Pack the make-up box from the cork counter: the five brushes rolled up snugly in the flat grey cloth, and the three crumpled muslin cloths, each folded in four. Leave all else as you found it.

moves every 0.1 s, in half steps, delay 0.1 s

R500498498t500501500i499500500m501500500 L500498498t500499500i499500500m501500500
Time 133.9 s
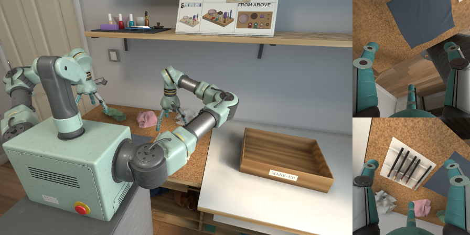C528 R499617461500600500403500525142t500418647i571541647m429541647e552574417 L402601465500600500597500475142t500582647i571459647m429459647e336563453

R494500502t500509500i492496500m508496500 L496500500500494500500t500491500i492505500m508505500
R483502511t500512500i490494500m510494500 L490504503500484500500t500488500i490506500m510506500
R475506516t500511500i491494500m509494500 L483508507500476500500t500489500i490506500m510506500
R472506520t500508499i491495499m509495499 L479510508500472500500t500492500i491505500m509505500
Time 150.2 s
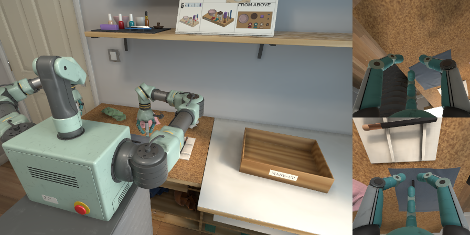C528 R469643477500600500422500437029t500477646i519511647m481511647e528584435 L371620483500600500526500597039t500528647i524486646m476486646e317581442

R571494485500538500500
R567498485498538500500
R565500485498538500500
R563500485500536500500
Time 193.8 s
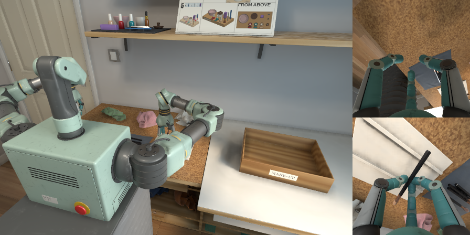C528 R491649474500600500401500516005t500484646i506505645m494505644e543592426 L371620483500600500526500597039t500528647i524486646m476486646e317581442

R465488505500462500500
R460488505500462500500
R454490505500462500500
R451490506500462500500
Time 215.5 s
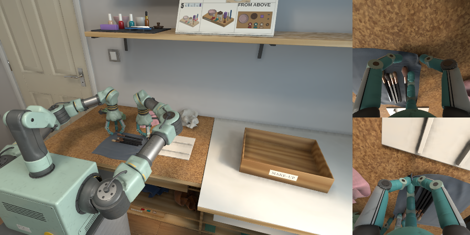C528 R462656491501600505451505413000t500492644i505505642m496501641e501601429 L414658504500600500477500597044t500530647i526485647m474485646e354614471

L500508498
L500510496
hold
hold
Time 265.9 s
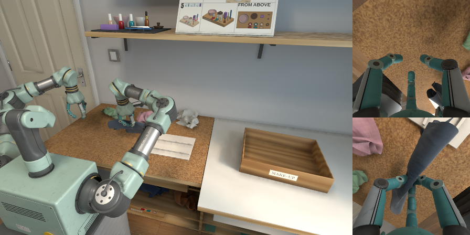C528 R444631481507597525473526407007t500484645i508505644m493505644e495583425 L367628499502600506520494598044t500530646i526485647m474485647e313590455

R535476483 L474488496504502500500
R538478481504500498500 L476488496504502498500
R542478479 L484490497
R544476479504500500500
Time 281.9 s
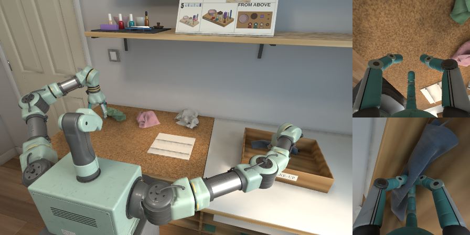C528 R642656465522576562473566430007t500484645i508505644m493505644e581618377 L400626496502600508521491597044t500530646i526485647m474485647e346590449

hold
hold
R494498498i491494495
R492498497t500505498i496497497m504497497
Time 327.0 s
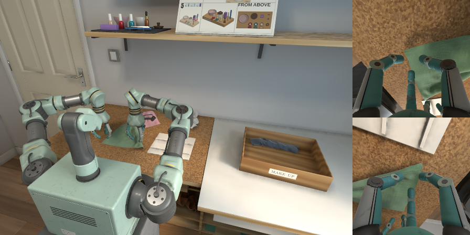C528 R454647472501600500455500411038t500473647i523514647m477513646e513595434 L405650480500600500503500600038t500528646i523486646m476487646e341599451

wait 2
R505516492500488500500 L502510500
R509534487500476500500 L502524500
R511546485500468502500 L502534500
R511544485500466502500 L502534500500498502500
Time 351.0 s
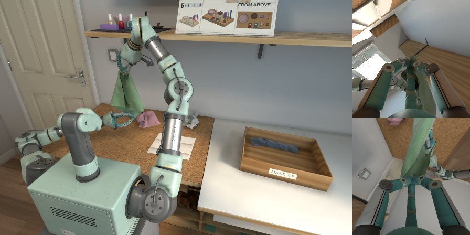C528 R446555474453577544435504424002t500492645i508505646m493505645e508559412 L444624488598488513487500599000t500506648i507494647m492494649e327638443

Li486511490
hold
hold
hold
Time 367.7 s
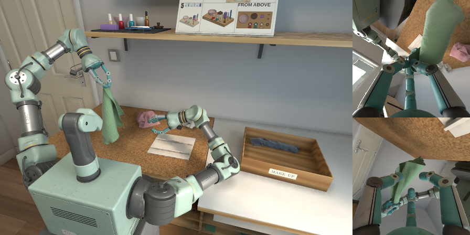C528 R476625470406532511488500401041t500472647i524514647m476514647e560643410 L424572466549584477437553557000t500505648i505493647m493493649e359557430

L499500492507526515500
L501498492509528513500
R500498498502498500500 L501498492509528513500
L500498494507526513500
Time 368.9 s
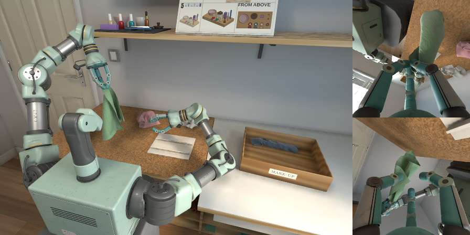C528 R476625472405531503497500400041t500472647i524514647m476514647e557641414 L423572465530591472449540576000t500505648i505493647m493492649e371552430

hold
hold
hold
hold
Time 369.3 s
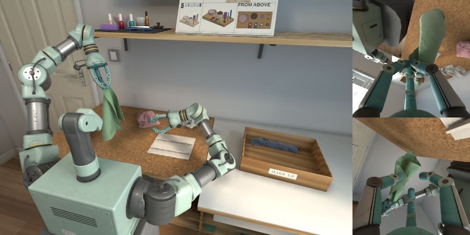C528 R477625472405531503497500400041t500472647i524514647m476514647e557641414 L423572465530591472449540576000t500505648i505493647m493492649e371553430

hold
hold
hold
hold
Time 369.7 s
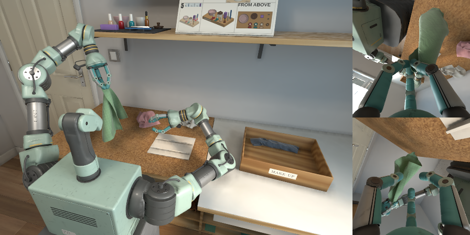C528 R477625472405531503497500400041t500472647i524514647m476514647e557641414 L423572465530591472449540576000t500505648i505493647m493492649e371553430

hold
hold
hold
hold
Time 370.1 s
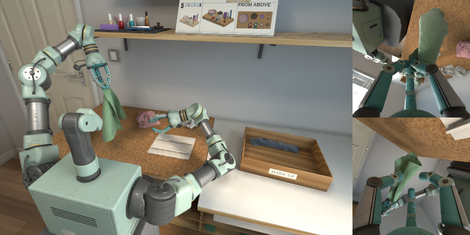C528 R477625472405531503497500400041t500472647i524514647m476514647e557641414 L423572465530591472449540576000t500505648i505493647m493492649e371553430

hold
hold
hold
hold
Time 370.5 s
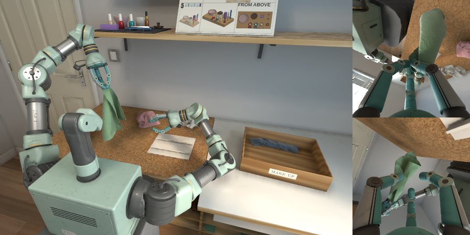C528 R477625472405531503497500400041t500472647i524514647m476514647e557641414 L423572465530591472449540576000t500505648i505493647m493492649e371553430

hold
hold
hold
hold
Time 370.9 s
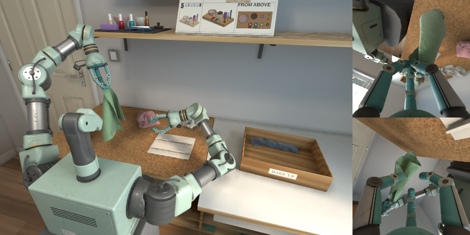C528 R477625472405531503497500400041t500472647i524514647m476514647e557641414 L423572465530591472449540576000t500505648i505493647m493492649e371553430

hold
hold
hold
hold
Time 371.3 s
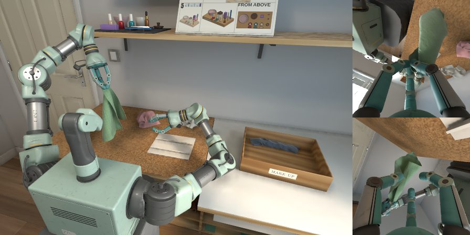C528 R477625472405531503497500400041t500472647i524514647m476514647e557641414 L423572465530591472449540576000t500505648i505493647m493492649e371553430

hold
hold
hold
hold
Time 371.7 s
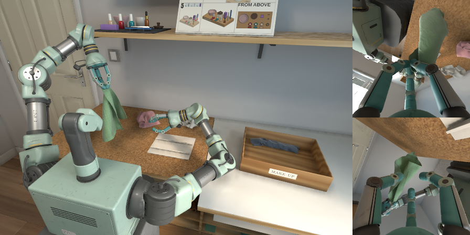C528 R477625472405531503497500400041t500472647i524514647m476514647e557641414 L423572465530591472449540576000t500505648i505493647m493492649e371553430

hold
hold
hold
hold
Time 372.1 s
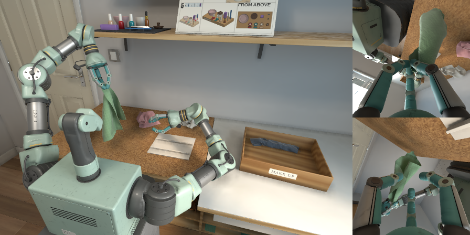C528 R477625472405531503497500400041t500472647i524514647m476514647e557641414 L423572465530591472449540576000t500505648i505493647m493492649e371553430

hold
hold
hold
hold
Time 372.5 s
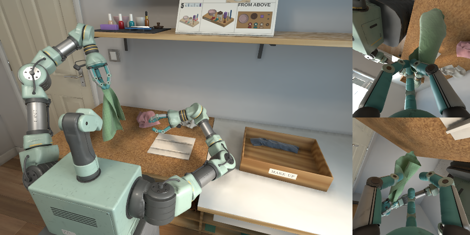C528 R477625472405531503497500400041t500472647i524514647m476514647e557641414 L423572465530591472449540576000t500505648i505493647m493492649e371553430

hold
hold
hold
hold
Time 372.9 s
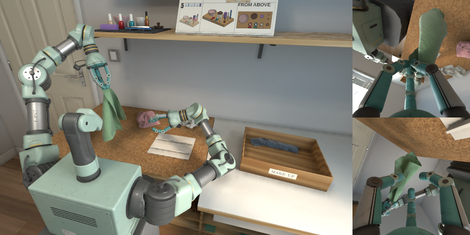C528 R477625472405531503497500400041t500472647i524514647m476514647e557641414 L423572465530591472449540576000t500505648i505493647m493492649e371553430

hold
hold
hold
hold
hold
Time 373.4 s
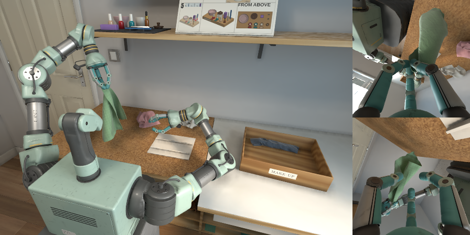C528 R477625472405531503497500400041t500472647i524514647m476514647e557641414 L423572465530591472449540576000t500505648i505493647m493492649e371553430

hold
hold
hold
hold
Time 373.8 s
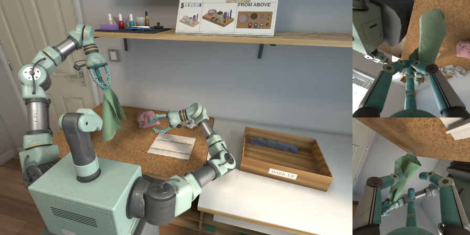C528 R477625472405531503497500400041t500472647i524514647m476514647e557641414 L423572465530591472449540576000t500505648i505493647m493492649e371553430

hold
hold
hold
hold
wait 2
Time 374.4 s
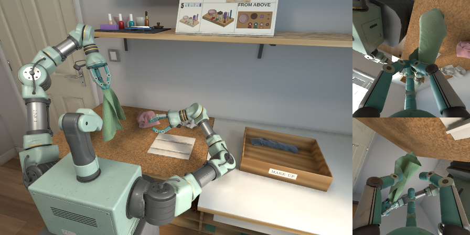C528 R477625472405531503497500400041t500472647i524514647m476514647e557641414 L423572465530591472449540576000t500505648i505493647m493492649e371553430

hold
hold
hold
hold
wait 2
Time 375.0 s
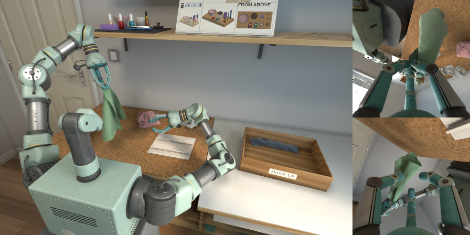C528 R477625472405531503497500400041t500472647i524514647m476514647e557641414 L423572465530591472449540576000t500505648i505493647m493492649e371553430

hold
hold
hold
hold
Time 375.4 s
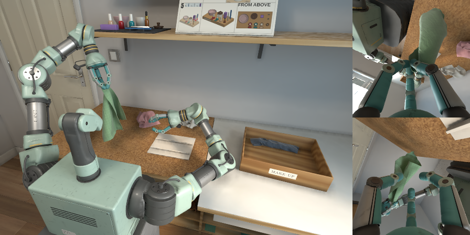C528 R477625472405531503497500400041t500472647i524514647m476514647e557641414 L423572465530591472449540576000t500505648i505493647m493492649e371553430

hold
hold
hold
hold
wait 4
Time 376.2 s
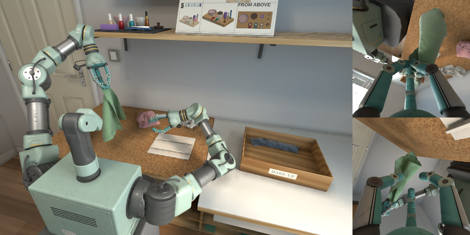C528 R477625472405531503497500400041t500472647i524514647m476514647e557641414 L423572465530591472449540576000t500505648i505493647m493492649e371553430

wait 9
R485492485500510502500
R470486472502520506500
R461484461503528508500
R461482461503528510500
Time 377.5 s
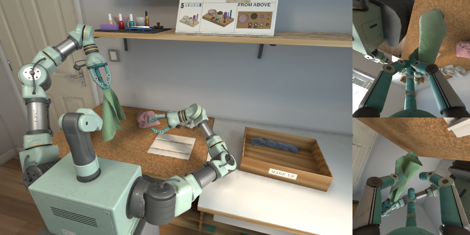C528 R474624469405529509490501400041t500472647i524514647m476514647e559645411 L423572465530591472449540576000t500505648i505493647m493492649e371553430

R463482463503528510500
R464484467503528510500
R500498500500500500500
hold
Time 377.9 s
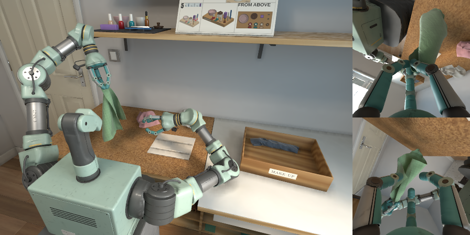C528 R470623466405526519481501402041t500472647i524514647m476514647e561646409 L423572465530591472449540576000t500505648i505493647m493492649e371553430

hold
hold
hold
hold
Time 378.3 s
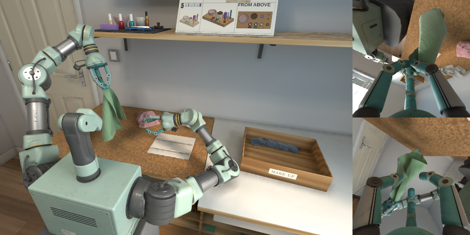C528 R470623466405526519481501402041t500472647i524514647m476514647e561646409 L423572465530591472449540576000t500505648i505493647m493492649e371553430

hold
Re508482497
Re521464488
Re527448484
Re527442482
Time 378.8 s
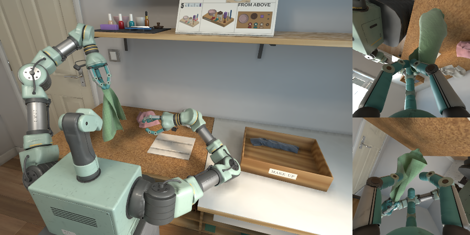C528 R470623466405526518481502402041t500472647i524514647m476514647e563641407 L424572465530591472449540576000t500505648i505493647m493492649e371553430

Re523444484
Re521442484
Re515442489
Re513440489
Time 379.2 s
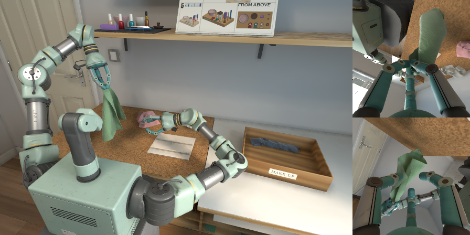C528 R470623466405526518481502402041t500472647i524514647m476514647e567634405 L424572465530591472449540576000t500505648i505493647m493492649e371553430

Re509454491
hold
R500498498
hold
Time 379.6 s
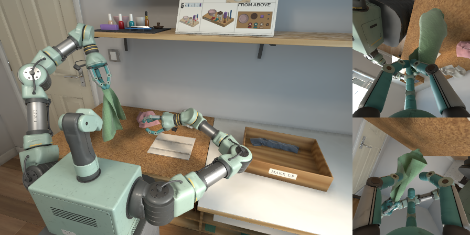C528 R470623466405526519481501402041t500472647i524514647m476514647e569625403 L424572465530591472449540576000t500505648i505493647m493492649e371553430

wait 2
R498498498
hold
Re500496500 L498500496e493496508
Re500492500 Le483492511
R498498498e500486498 Le475484514
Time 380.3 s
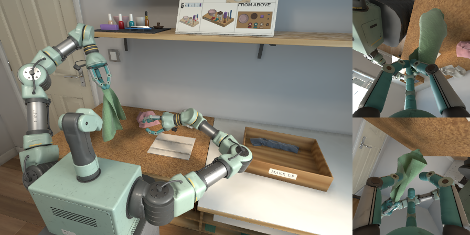C528 R470623466405526518481501402041t500472647i524514647m476514647e569625403 L424572465530591472449540576000t500505648i505493647m493492649e371552430

Re500486498 L498500498e473482516
Re500484498 Le471478516
Re500484498 Le471476518
Re500482498 Le471474516
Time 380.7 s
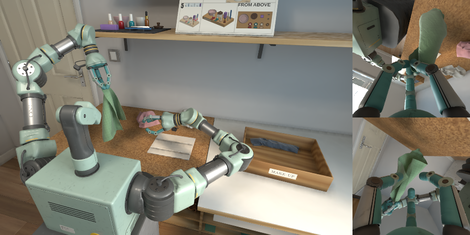C528 R470623466405526518481501402041t500472647i524514647m476514647e569622402 L423572465530591472449540576000t500505648i505493647m493492649e366549432

Re498482496 Le473474516
Re498482498 Le477474516
Re498482498 Le479476514
Re498484498 Le483478513
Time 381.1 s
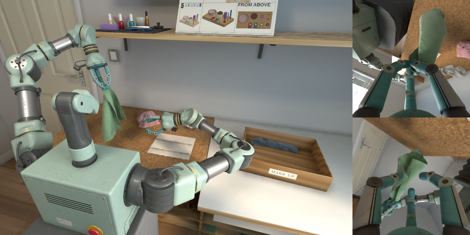C528 R470623466405526518481501402041t500472647i524514647m476514647e569618401 L423572465530591472449540576000t500505648i505493647m493492649e360544434

R500498498e498486498 L500498498e489482511
R500496498e498490500 L500496498e493486510
Le497492508
hold
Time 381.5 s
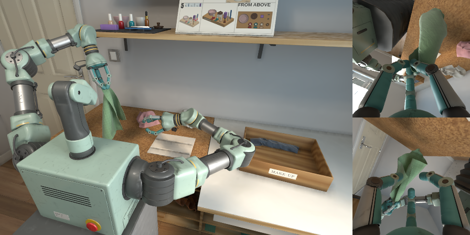C528 R470623466405526518481501402041t500472647i524514647m476514647e569615400 L424572465530591472449540576000t500505648i505493647m493492649e357541435

hold
hold
R485490491500508502500
R469482484502518504500
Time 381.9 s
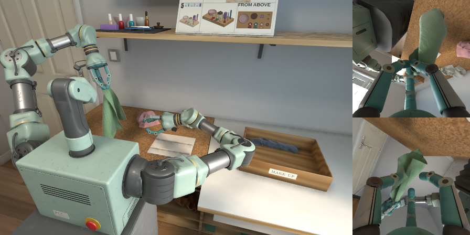C528 R469623466405526519480501402041t500472647i524514647m476514647e569615400 L424572465530591472449540576000t500505648i505493647m493492649e356540435

R460478477502524504500
R460476477502526506500
R465480481502526506500
R467482484502524506500
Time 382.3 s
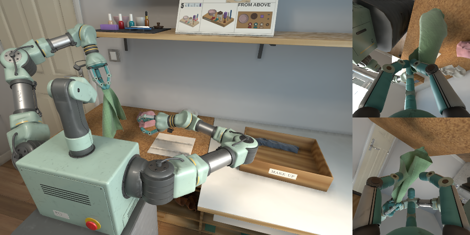C528 R464620464408523532468501405041t500472647i524514647m476514647e571611399 L424572465530591472449540576000t500505648i505493647m493492649e356540435

R473484486502522506500
R477486484502518506500e477354514
R485488487500520506500e461352517
R491492489500522506500e455374517
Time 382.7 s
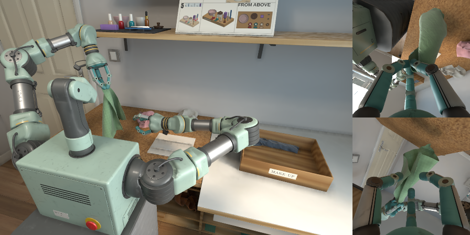C528 R459617461412519544455501411041t500472647i524514647m476514647e568585401 L424572465530591472449540576000t500505648i505493647m493492649e356540435

R496496496500522504500e461412515
R500498498502516502500
hold
hold
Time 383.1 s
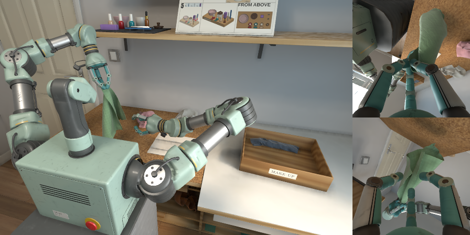C528 R458617461417517553446500416041t500472647i524514647m476514647e563573403 L423572465530591472449540576000t500505648i505493647m493492649e356540435

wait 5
R498498498
hold
hold
R482490501498506498500
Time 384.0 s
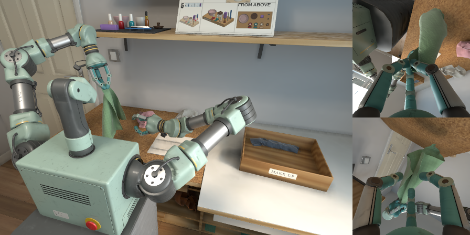C528 R458617461417517553446500416041t500472647i524514647m476514647e562573403 L424572465530591472449540576000t500505648i505493647m493492649e356540435

R466486503498512498500
R455484507498518496500
R455488509498520496500
R459490511498520496500e437466539
